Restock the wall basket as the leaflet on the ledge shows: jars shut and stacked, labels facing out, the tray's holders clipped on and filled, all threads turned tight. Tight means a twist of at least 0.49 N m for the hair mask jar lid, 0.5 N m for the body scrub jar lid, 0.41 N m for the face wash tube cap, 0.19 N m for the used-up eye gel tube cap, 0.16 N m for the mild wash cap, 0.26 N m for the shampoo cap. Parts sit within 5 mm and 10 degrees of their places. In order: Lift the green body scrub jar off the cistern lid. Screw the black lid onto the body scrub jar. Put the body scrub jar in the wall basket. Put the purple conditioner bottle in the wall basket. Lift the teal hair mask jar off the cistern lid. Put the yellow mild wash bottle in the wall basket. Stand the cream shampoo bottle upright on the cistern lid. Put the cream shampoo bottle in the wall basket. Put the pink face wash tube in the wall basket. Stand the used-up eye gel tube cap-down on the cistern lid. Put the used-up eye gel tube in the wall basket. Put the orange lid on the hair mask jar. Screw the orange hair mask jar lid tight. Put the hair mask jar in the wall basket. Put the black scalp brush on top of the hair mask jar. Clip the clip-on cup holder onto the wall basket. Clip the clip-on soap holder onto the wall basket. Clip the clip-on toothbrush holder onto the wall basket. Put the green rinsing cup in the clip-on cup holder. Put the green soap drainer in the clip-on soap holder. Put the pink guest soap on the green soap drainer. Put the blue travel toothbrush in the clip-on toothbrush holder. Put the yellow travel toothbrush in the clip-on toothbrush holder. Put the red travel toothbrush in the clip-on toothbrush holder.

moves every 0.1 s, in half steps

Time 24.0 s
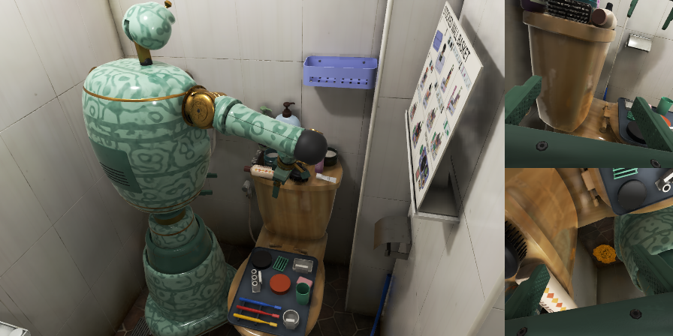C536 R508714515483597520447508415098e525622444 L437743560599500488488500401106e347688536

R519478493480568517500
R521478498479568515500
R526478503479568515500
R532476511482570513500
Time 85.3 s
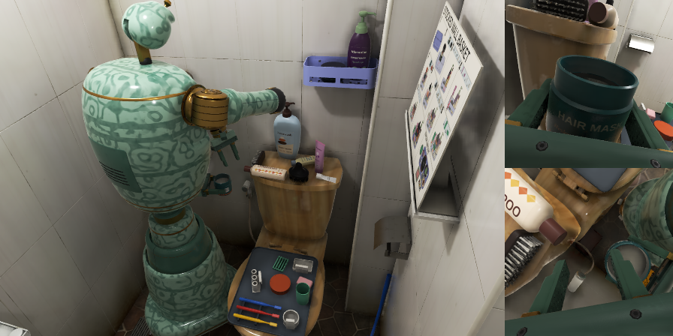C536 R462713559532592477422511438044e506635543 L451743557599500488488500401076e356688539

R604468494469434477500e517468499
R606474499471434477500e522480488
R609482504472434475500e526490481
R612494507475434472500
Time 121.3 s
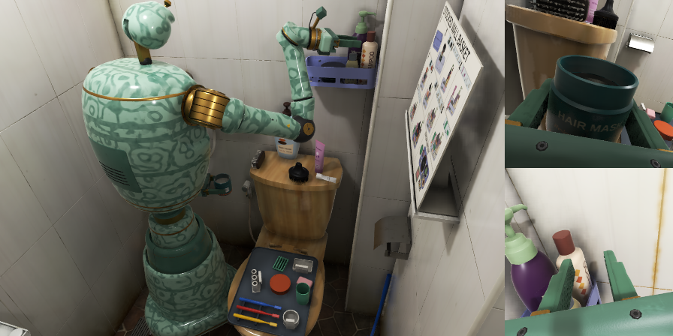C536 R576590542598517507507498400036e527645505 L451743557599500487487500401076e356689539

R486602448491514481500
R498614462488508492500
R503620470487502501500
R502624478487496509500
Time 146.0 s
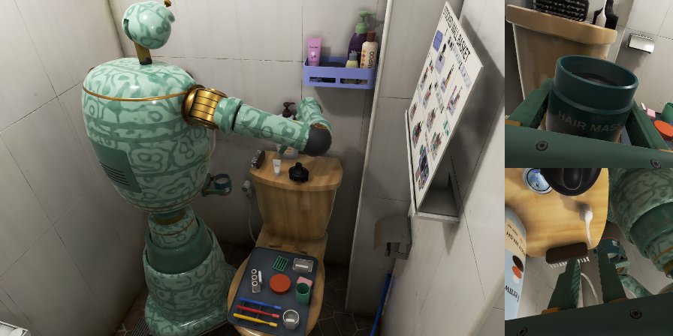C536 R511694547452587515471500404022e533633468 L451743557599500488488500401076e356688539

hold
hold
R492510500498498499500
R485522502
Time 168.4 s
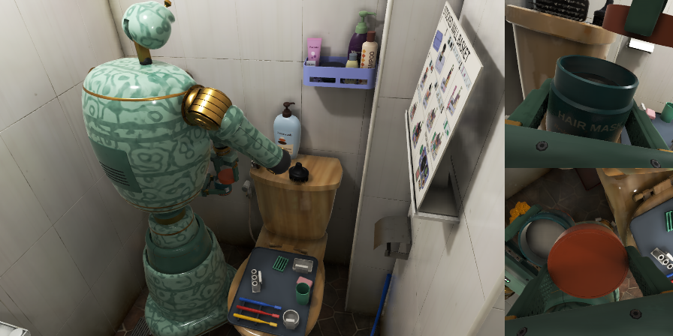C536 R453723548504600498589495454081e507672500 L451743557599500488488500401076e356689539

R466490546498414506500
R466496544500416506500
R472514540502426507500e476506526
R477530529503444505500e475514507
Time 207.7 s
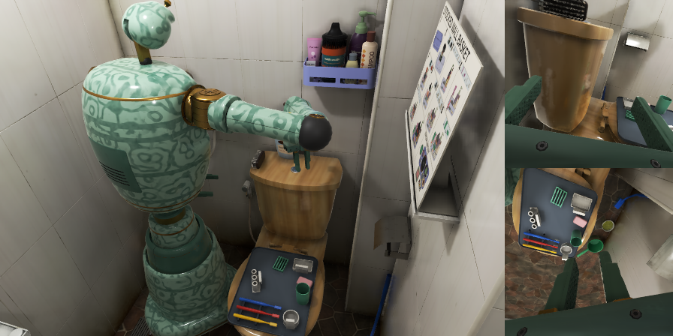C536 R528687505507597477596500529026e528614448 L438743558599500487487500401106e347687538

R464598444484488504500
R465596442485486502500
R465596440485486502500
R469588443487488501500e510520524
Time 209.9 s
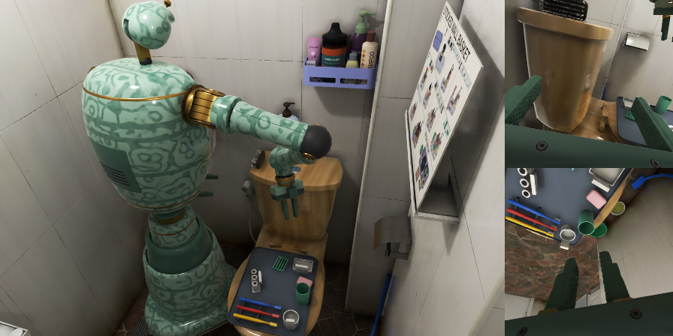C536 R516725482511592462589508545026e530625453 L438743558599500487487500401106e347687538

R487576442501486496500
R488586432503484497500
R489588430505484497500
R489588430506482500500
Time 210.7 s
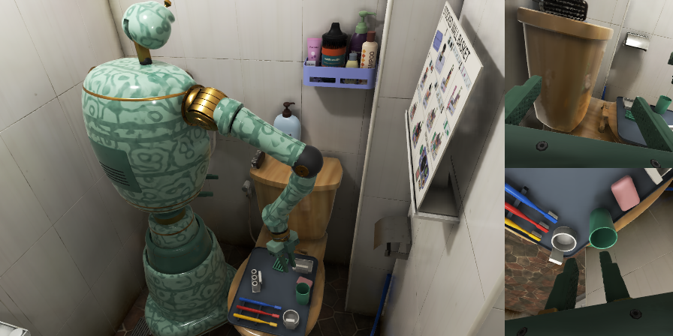C536 R511763453518594470576506565026e525644457 L438743558599500487487500401106e347687538

R491584429502482501500
R495578436505480497500
R498570448506482493500
R502550465506486493500
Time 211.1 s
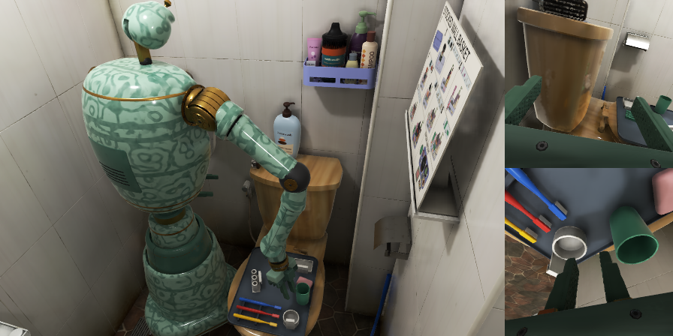C536 R510781440523594475566503575026e515659458 L438743558599500487487500401106e347687538

R502530480506492495500
R502512492503496497500
R501504498
hold
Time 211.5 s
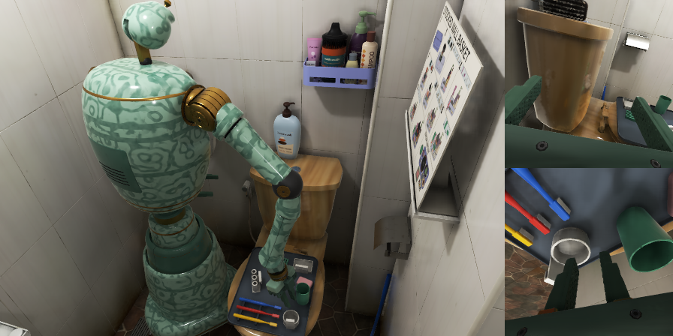C536 R510785437527594478563500578026e511663457 L438743558599500487487501401106e347687538

hold
R506510495
R509524490
R512534489500498500500
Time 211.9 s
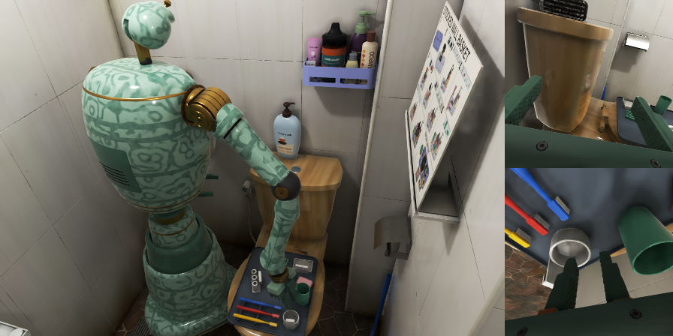C536 R511787436527594478563500577026e509665458 L438743558599500487487500401106e347687538

R514538487
R512538487
R511534491
R508528494
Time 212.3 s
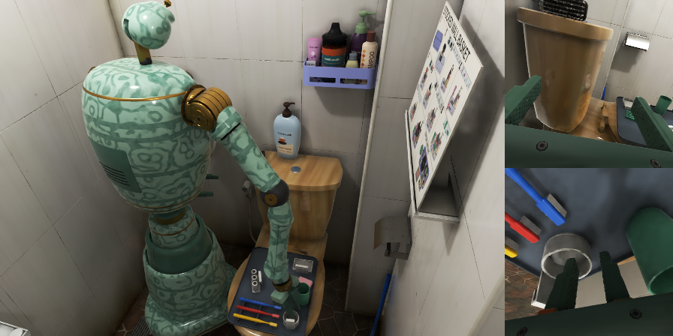C536 R514796433526594479563500578026e501673460 L438743558599500487487500401106e347688538

R506520495
R503510497
hold
hold
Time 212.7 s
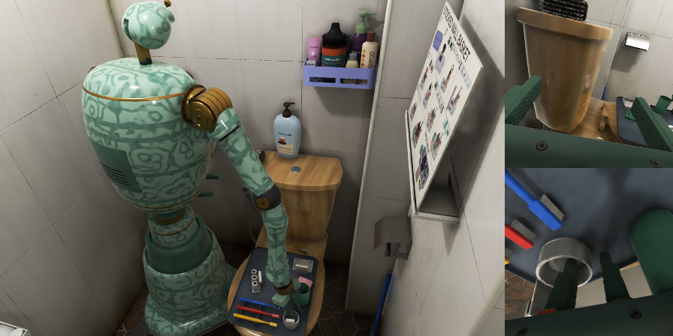C536 R514799433526594479563500578026e496677461 L438743558599500487487500401106e347687538

R500500500498500499474
hold
R500500500500500500500
hold
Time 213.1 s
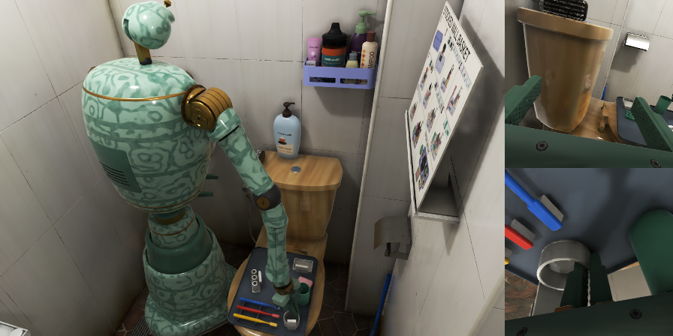C536 R514799433527594478563500578005e495677461 L438743558599500487487500401106e347687538

hold
hold
R500480500
R501456502501504498500
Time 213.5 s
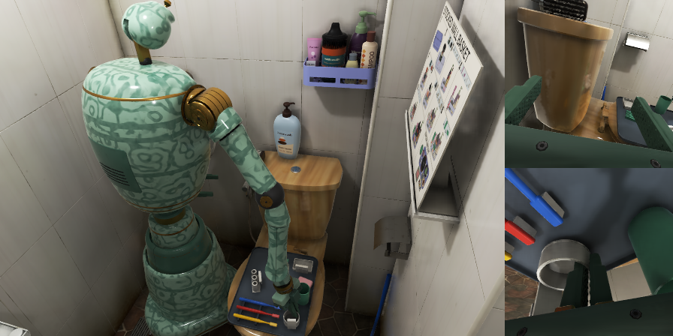C536 R514796433527594478563500578005e498675461 L438743558599500487487501401106e347688538

R502428513500522494500
R502408523498542487500
R502400536497558482500
R501406548499568483500
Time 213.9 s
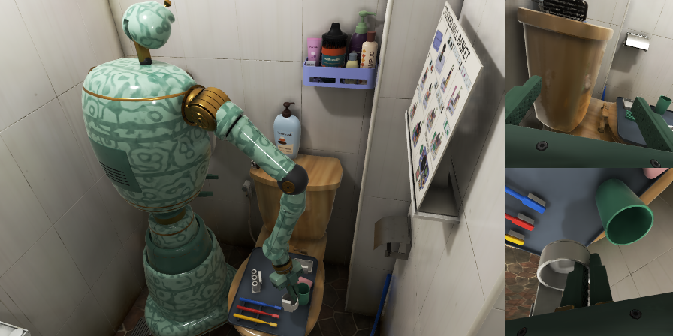C536 R515777439527591468584493553005e515658457 L438743558599500487487501401106e347688538

R498410558501572484500
R498412564501574484500
R498412566503574484500
R497412568503574484500
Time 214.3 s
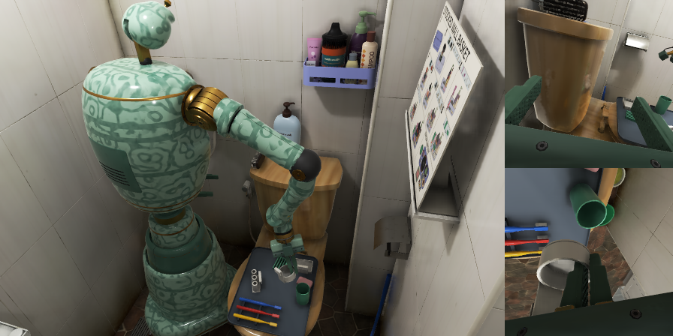C536 R515758452517589457598482502005e524644455 L438743558599500487487500401106e347688538

R494412571504574487500
R493414575504574487500
R494412577504574487500
R494410579505574489500
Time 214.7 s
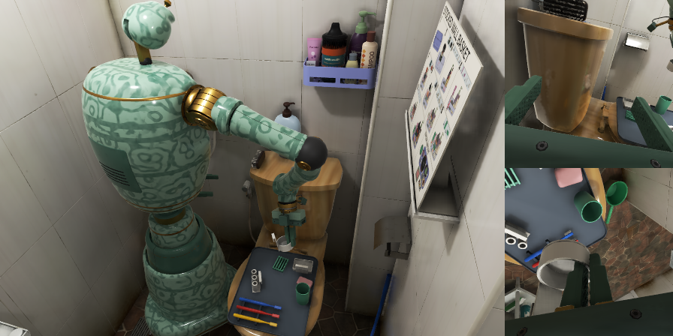C536 R514742466504589454586474457005e527633453 L438743558599500487487500401106e347688538

R491410581507574490500
R493410583505576489500
R493410583505574489500
R492408585507574490500
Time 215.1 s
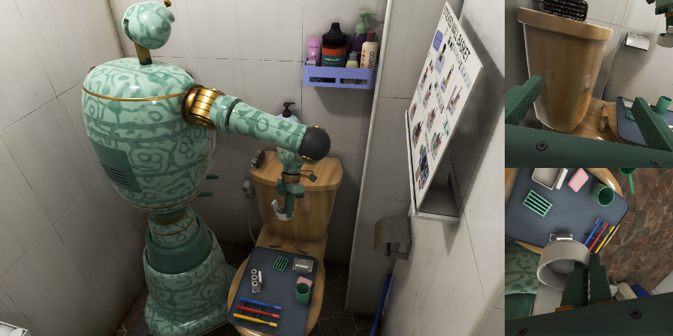C536 R512720485487592462543471415005e529625451 L438743558599500487487500401106e347688538

R492408587509574492500
R492408587509574492500
R493408588509576492500
R495408588509576492500
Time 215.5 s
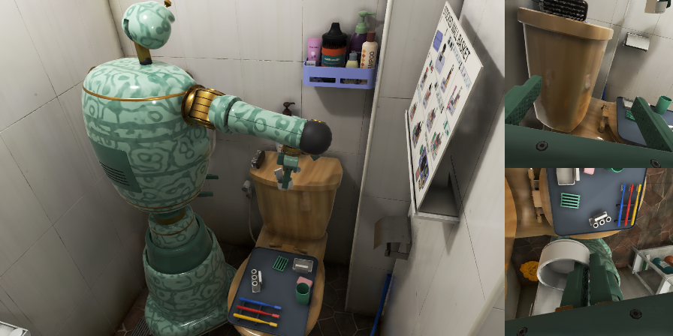C536 R511703501478595476497475403005e529619450 L438743558599500487487500401106e347688538

R495408590508574494500
R495408590508574494500
R495406590510574493500
R497406591510574493500
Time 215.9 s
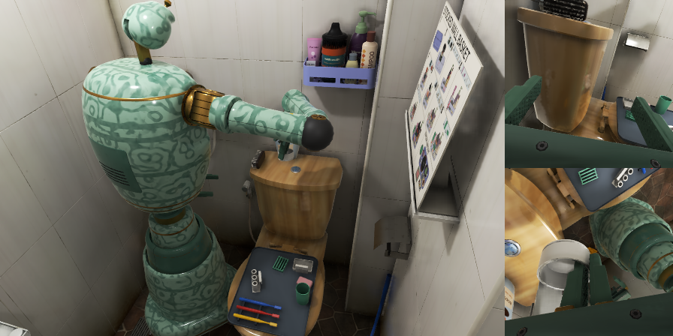C536 R510684520476597495445482418005e530617452 L438743558599500487487500401106e347688538

R499406589510574495500e515490534
R500408587510574495500
R502408588510574493500
R500408587510574495500
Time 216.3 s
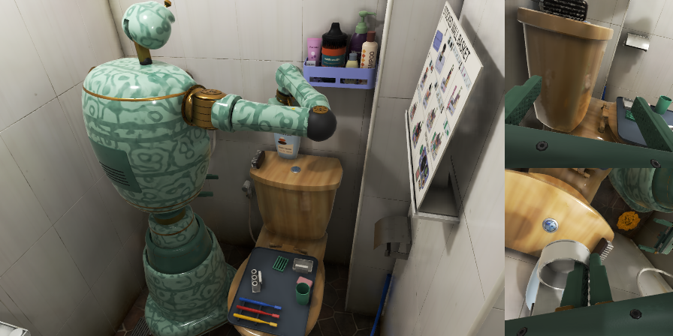C536 R511662541486598515407492464004e534615461 L438743558599500487487501401106e347688538

R504408587512574495500
R507408585512574493500
R509410584510572493500
R509408584510574495500
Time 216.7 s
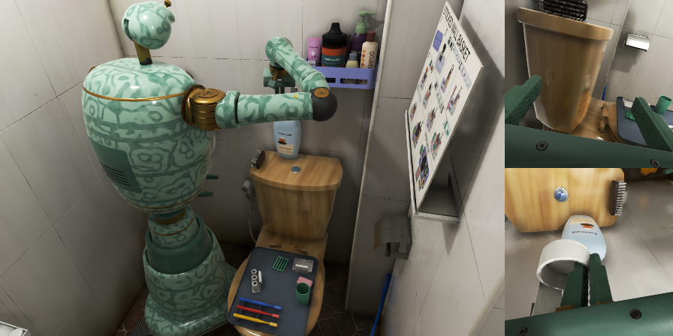C536 R512645557500597525401497510004e537610478 L438743558599500487487501401106e347688538

R514408583510572495500
R518408582510572495500
R522414577508564494500
R524422567506554493500
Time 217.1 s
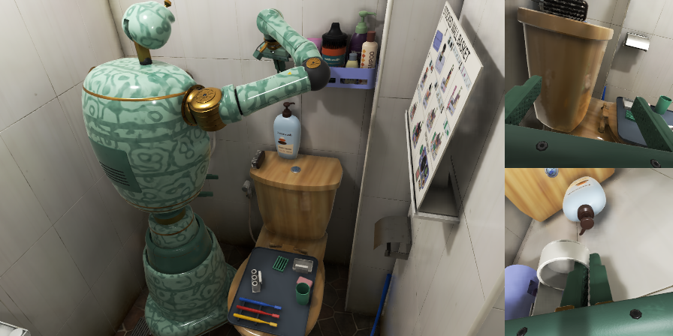C536 R517624577519595526421499562005e535595497 L438743558599500487487500401106e347688538

R522442548506538495500
R516464530503522497500
R509484513
hold
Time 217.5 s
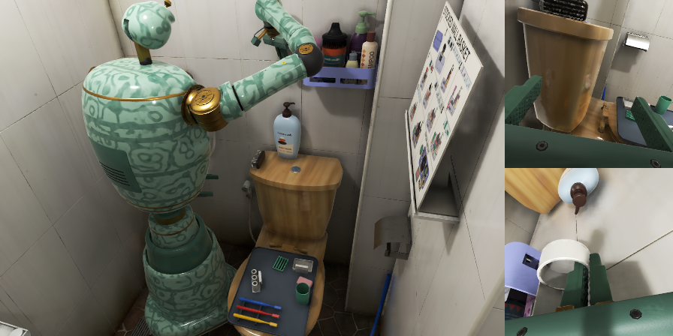C536 R520617582525594524431500573005e531588505 L438743558599500487487500401106e347688538

hold
R501500498
R502500499500502500500
R513508498500508500500
R526518497499516502500
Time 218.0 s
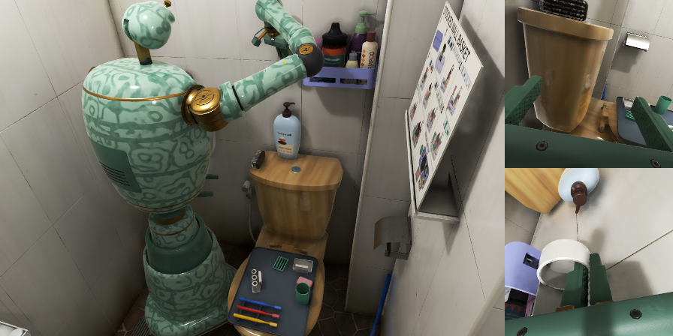C536 R520617582525594524432500573005e531588504 L438743558599500487487500401106e347688538

R530520496499516502500
R528516496500510500500
R520512495
R512512495
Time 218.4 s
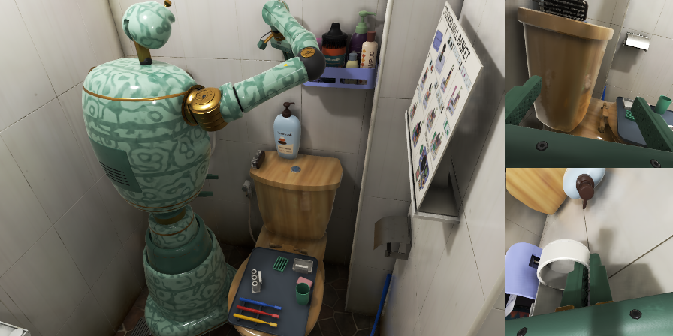C536 R526621582527594521439500579005e532590503 L438743558599500487487500401106e347688538

R505514497
R502516499
R502516499
R502516499
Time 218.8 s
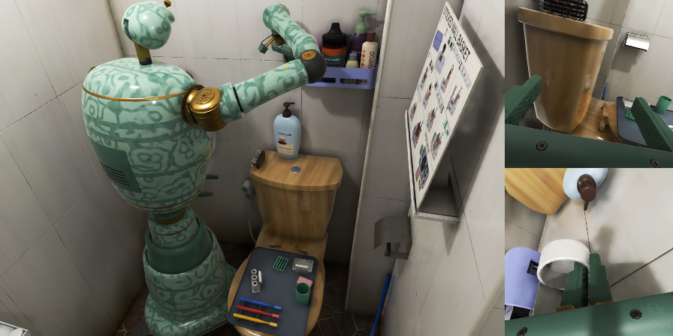C536 R527625581527594521439500579005e533592503 L438743558599500487487500401106e347688538

R500514500
R500510500
hold
R500506500
hold
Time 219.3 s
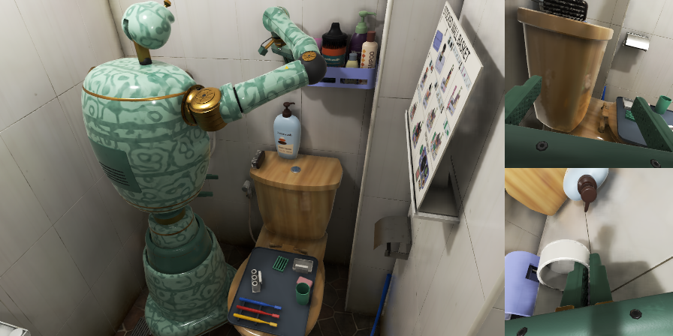C536 R527626581528594521439500579005e533593503 L438743558599500487487500401106e347688538

hold
R500500500500500500500
hold
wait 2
R500500500500500500510
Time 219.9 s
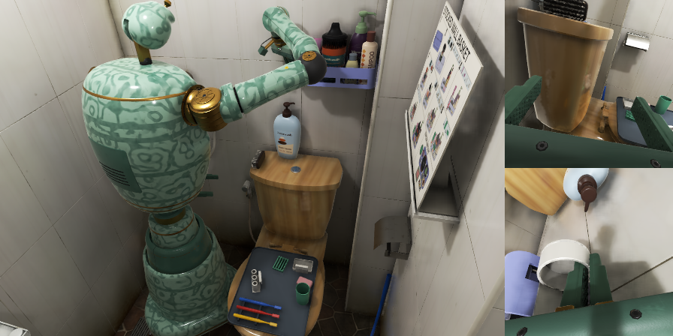C536 R527626581528594521439500579007e533593503 L438743558599500487487500401106e347688538

R500500500500500500509
hold
hold
R499494498
R495482494501500502500
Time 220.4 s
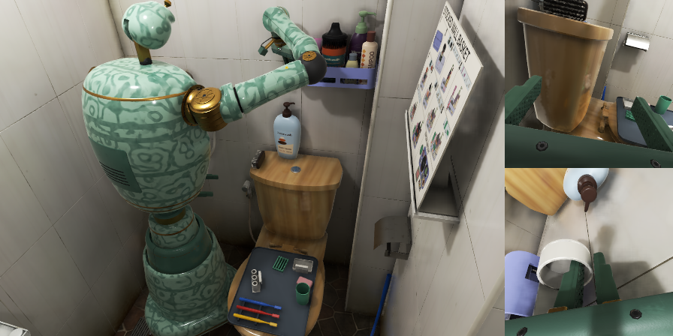C536 R527626581528594521439500579014e533593503 L438743558599500487487500401106e347688538

R488464490
R483442487499500502500
R476444474493496502500
R465484448481486507500
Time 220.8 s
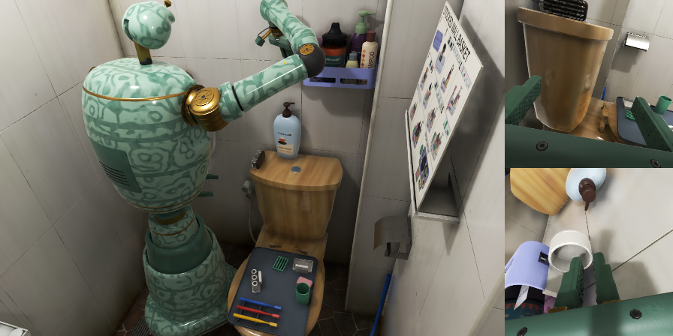C536 R524616578526594520438500579014e531586501 L438743558599500487487500401106e347688538

R461534426471476513500
R470576425473476513500
R481598434480478513509
R488608440484480512500
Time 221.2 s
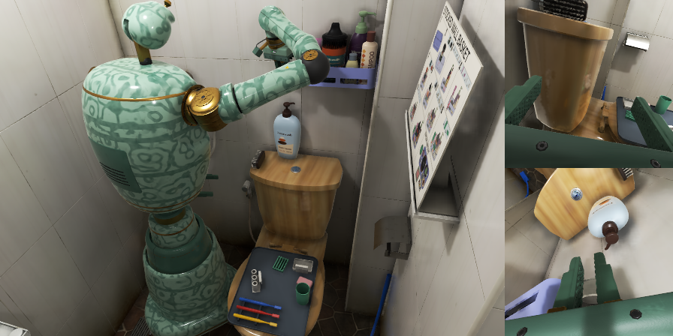C536 R517629564516598507426507567023e534591493 L438743558599500487487500401106e347688538

R489610443486482513500e518570459 Le500500500
R491610445488484511500e514572460
R494608450489486509500
R494608450489486509500
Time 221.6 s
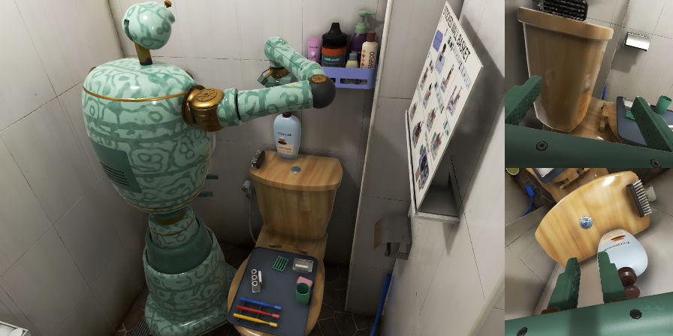C536 R516650553508600500418506557023e537605485 L438744558599500487487500401106e347688538

R495608451489488509500
R498610449490488507500
R497608451490488507500
R497608451491490508500
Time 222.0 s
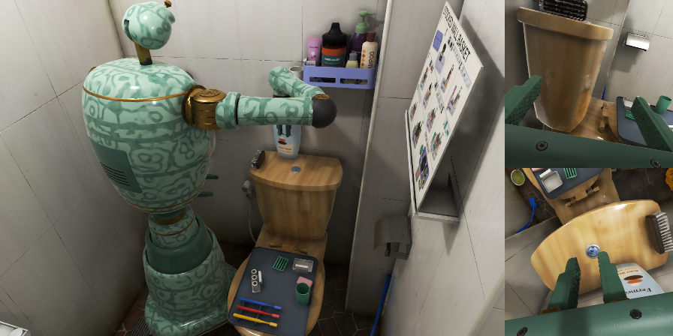C536 R515677541501600492412505548023e537616477 L438743558599500487487500401106e347688538

R497606451491492508500
R500606450492492506500
R500606450492492506500
R500606450492492506500
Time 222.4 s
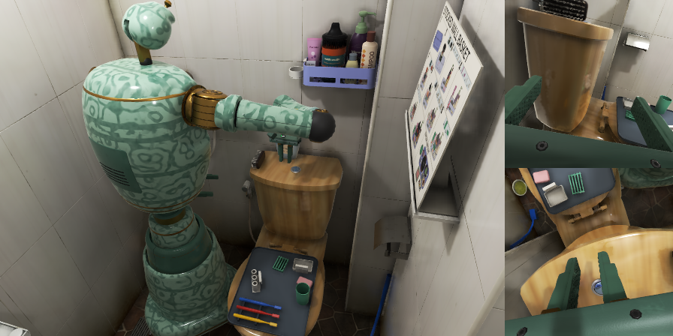C536 R514700531496599485409503542023e535625472 L438743558599500487487500401106e347688538

R502606449493492504500
R502604449494494505500
R503604447494496505500
R505604445495496503500
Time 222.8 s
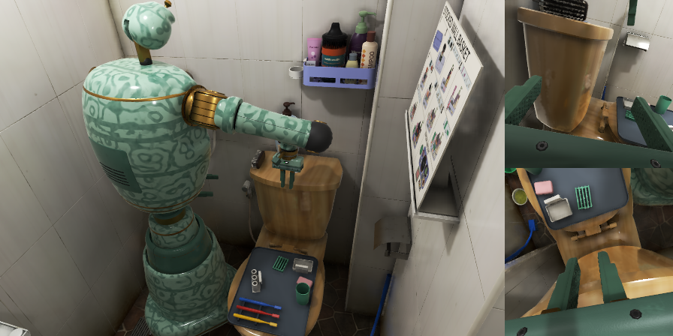C536 R515723520493598479407501538023e533632470 L438743558599500487487500401106e347688538

R505604445498494501500
R505604445498494501500
R507604448498496501500
R507604448496496501500
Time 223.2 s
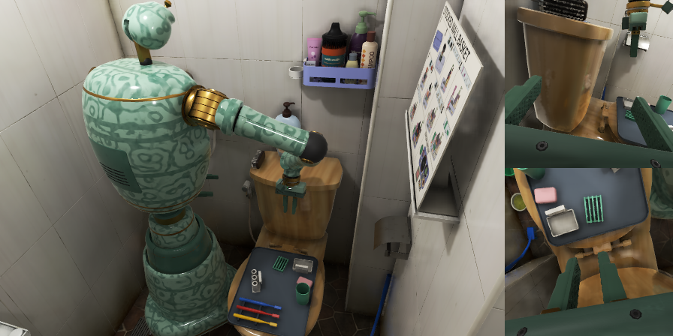C536 R516746508492597476406500534023e530642470 L438743558599500487487500401106e347688538

R506604450496496501500e479548521
R506606452495494503500
R508604457495494503500
R505598462493494502500
